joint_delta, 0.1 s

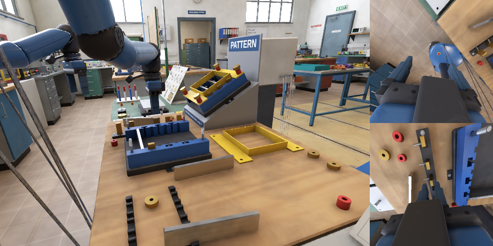R joints -27 16 74 0 -91 62, 483 -9 92, -1 -1 -100, -57 -82 1, 19. L joints 18 -13 122 0 -110 -18, 338 299 175, 0 0 -100, 0 -100 0, 94. Torso joints 845. Base. Camera -64 -588 313, 74 58 -34, 60 -80 -4

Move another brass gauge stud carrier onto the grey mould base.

R502499492501513498500 L500501499500500500500 B500500500
